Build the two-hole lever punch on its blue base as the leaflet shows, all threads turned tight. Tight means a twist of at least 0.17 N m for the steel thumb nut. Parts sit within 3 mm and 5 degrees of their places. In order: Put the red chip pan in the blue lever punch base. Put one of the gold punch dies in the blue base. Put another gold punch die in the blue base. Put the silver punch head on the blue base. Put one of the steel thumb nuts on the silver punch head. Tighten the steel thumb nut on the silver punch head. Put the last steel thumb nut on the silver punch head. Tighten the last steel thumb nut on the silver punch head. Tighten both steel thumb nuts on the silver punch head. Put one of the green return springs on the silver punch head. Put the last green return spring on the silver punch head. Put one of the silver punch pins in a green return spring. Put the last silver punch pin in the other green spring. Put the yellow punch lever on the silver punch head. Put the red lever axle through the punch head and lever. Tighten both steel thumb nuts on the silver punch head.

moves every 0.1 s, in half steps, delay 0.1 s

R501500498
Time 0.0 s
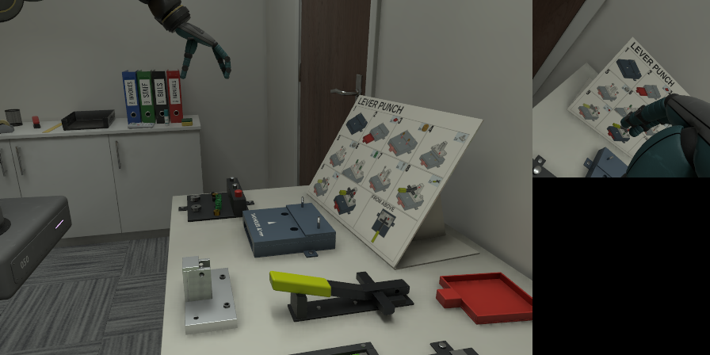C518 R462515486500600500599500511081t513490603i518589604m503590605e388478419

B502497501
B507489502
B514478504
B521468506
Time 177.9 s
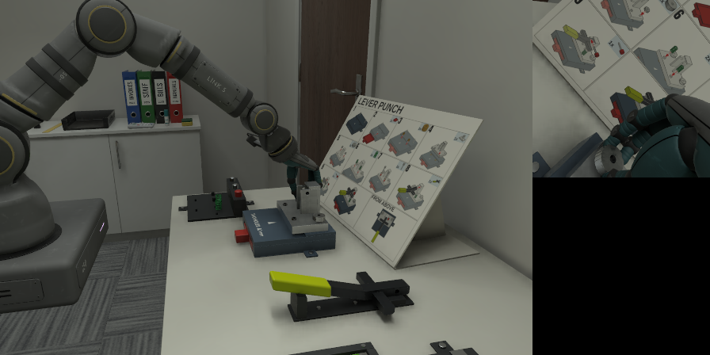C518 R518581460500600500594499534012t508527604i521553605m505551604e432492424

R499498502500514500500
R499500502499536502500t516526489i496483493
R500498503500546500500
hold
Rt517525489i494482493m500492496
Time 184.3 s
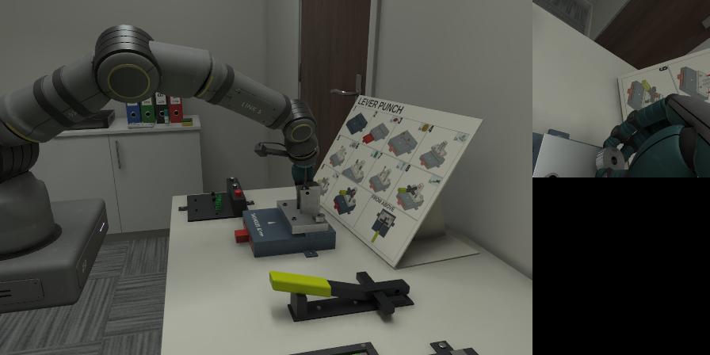C518 R518580460500600500535500594015t513525604i521552605m505553605e448506399

R500500500500570500500
R500498500501564498500
R501498498501542498500
Rt507519493m500491496
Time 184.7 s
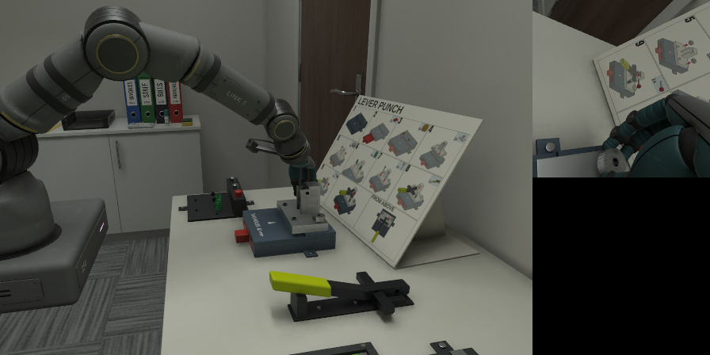C518 R517581461500600500564500577014t508525604i521550605m505553605e443499403

R502498497500508500500t509522492i497490496m500489495
Rt510524491i496489496m500488495
hold
hold
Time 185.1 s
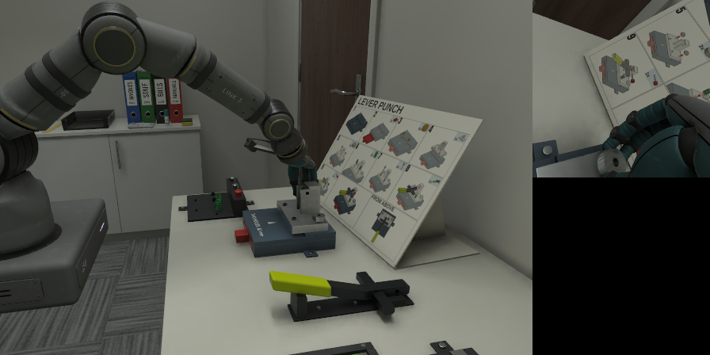C518 R517580461500600500568500573014t508526604i521551605m505553605e441497405

R502500497500524500500t511524491i497488495
R502500497500544500500
R502498497500544500500
Rt512524491
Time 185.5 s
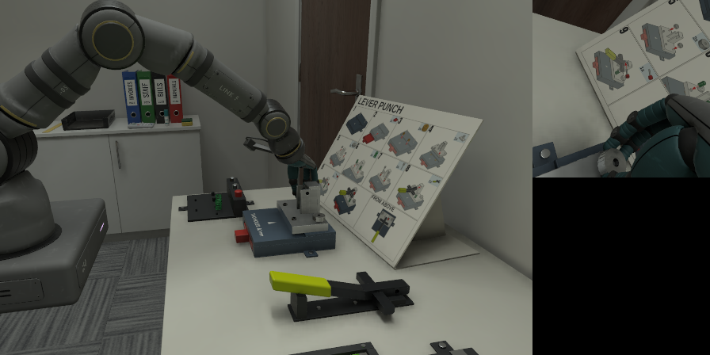C518 R517581461500600500577500564014t508526604i521551605m505553605e440495408

R501498498
Rt513524490i497486495
hold
hold
R498500499500524500500
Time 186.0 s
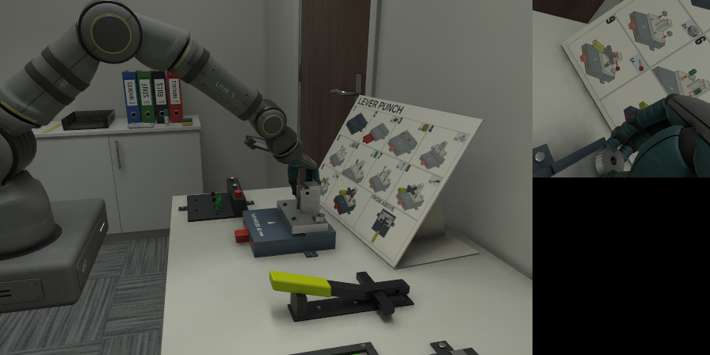C518 R518580460500600500582500557014t508526604i520552606m505552605e438494412

R500500500500544500500t514524490i497485494
R499498502500544500500
R500498500500530500500
R499498502
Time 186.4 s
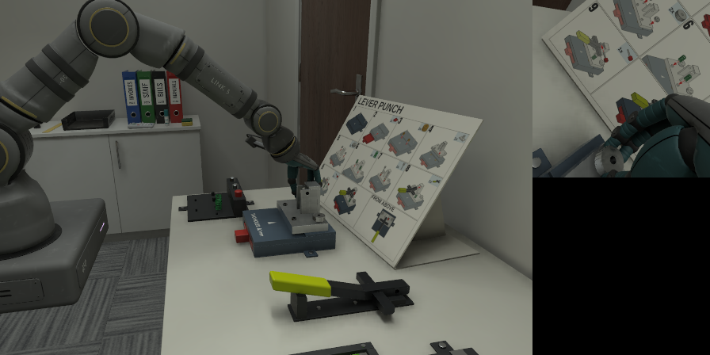C518 R518581460500600500591500542013t508526604i520552606m505551605e435493419

hold
Rt516524490m499492497
hold
R496500502500514500500
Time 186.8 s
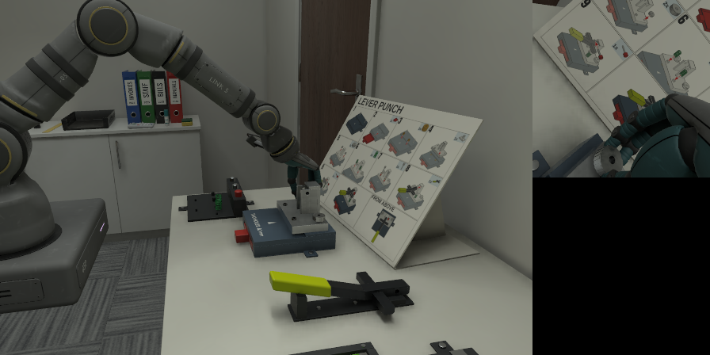C518 R518581460500600500592500539013t508526604i520552606m505550604e434492421

R496500502500536500500
R498498503500546500500i497483493m501494497
R498498503500538500500
hold
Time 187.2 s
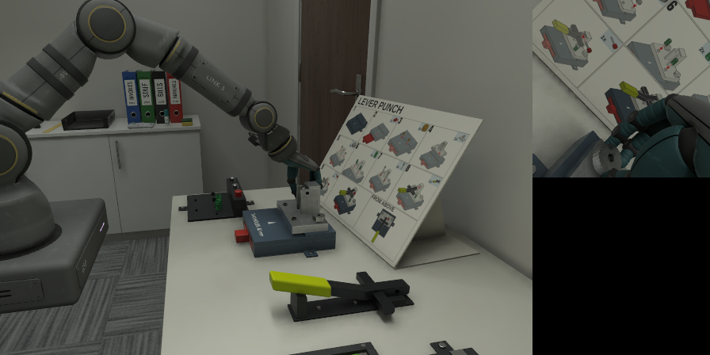C518 R518581459500600500597500524010t509528603i521553606m505548604e431493426

Ri496481492m500496498
hold
hold
Rt511517494i497486495m500497499
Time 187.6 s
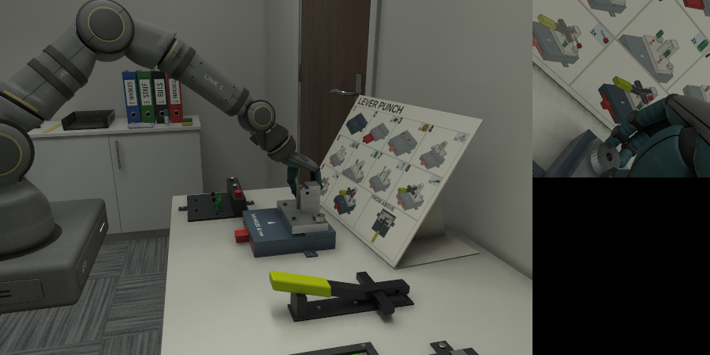C518 R518581459500600500598500518010t509528603i521553606m505548603e429493430

Rt505506499i499495499m500499500
Rt500499500i500501500m500501500
Rt501499500i500501500m500501500
Rt502498500i500502500m500502500
Rt503498500i500502500m500502500
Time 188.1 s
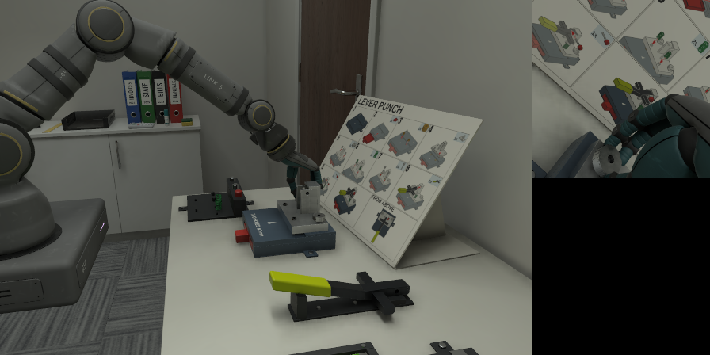C518 R518580460500600500598499518014t506526604i521555606m505550604e429493431

Rt504495500i500505499m500506499
Rt505490500i500509499m500513500
Rt505489500m500514500
Rt503494501i499505500m500510501
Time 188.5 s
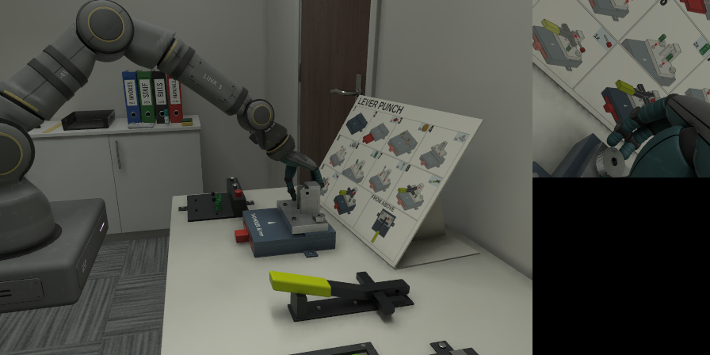C518 R518580461500600500598500518024t510521604i521559605m505556604e428493431

Rm500503501
Rm500499500
Rt500501500m500498500
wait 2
R501466498
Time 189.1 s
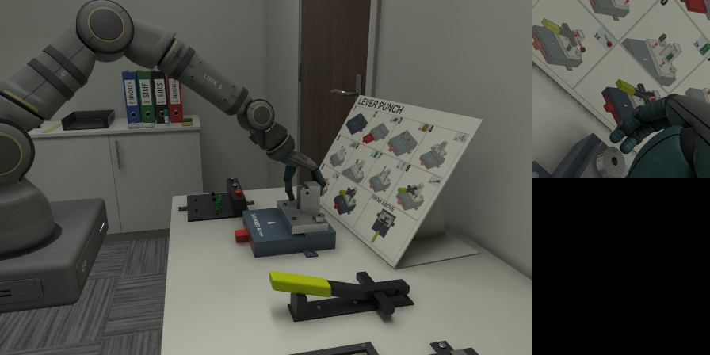C518 R518580460500600500598500518037t513515604i520564605m505564605e429493431

R500430497
R492390494504500505500
R484374488508498513500e467452460
R479380475512488518500
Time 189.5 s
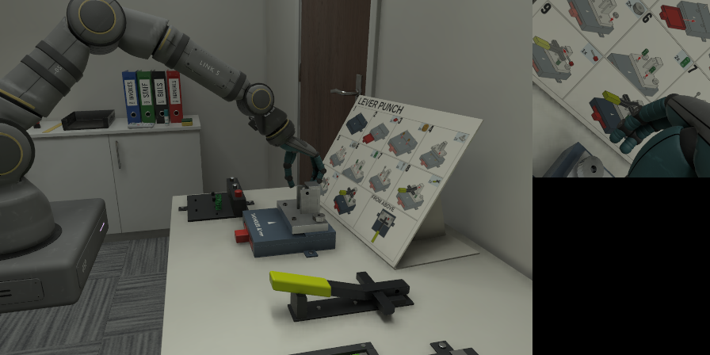C518 R517570460499600501598500518036t513515604i520564605m505564605e426490429

R477396464513476524500
R478426452513466524500
R479448446511458523500
R483470444509454521500
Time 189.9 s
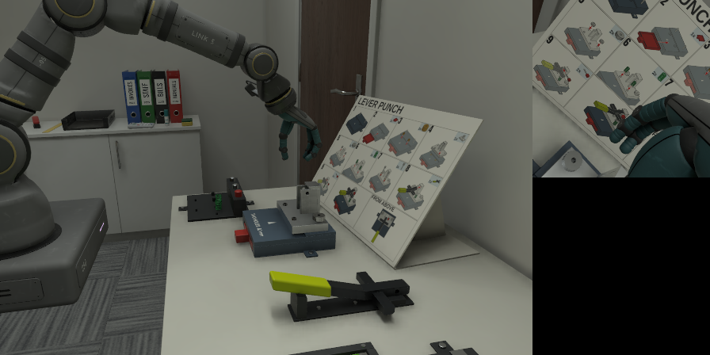C518 R514556456489599506596509527036t513515604i520564605m505564605e423484420

R489482443507452517500
R495492445505450513500
R502496445504450508500
R510498448502450501500
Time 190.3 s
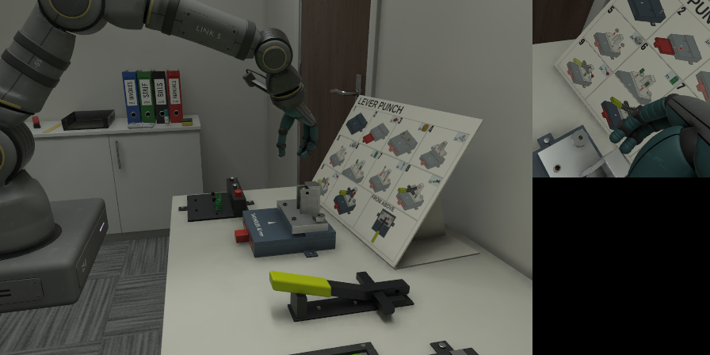C518 R511552446477597505583517554036t513515604i520564605m505564605e427484411

R518498451501450496500
R524500456499452487500
R530504458500452483500
R533510460502454480500
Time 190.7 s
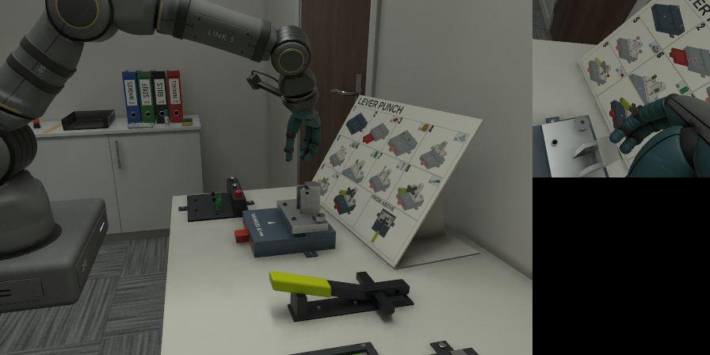C518 R514552439479598499566515574036t513515604i520564605m505564605e432487407

R537522462505456476500
R538546468506460475500
R536572474507466476500
R529596484505476479500
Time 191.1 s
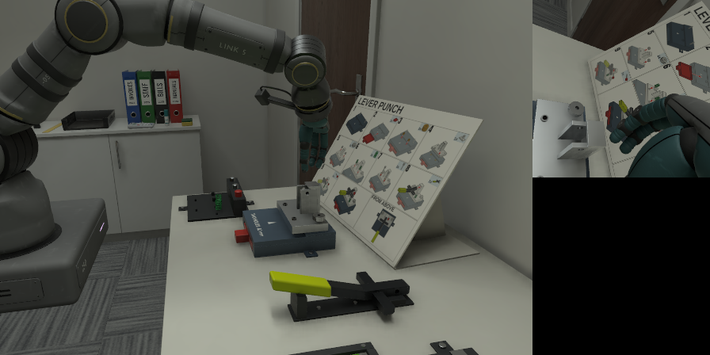C518 R519556433492600498548506588036t513515604i520564605m505564605e437491402

R520608492506488485500
R511600498
R506582499
R500552500
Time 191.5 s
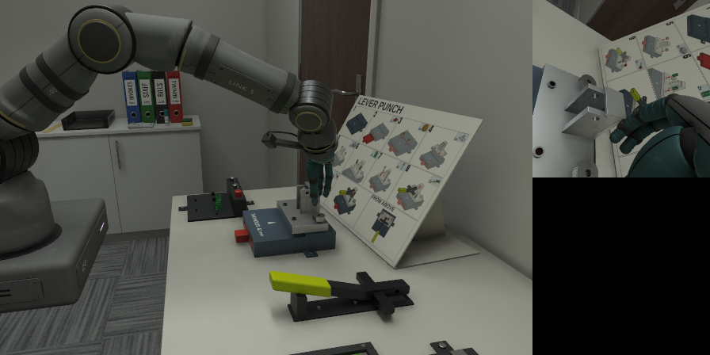C518 R523572432500600500541500591036t513515604i520564605m505564605e442497399

hold
hold
hold
R500500500
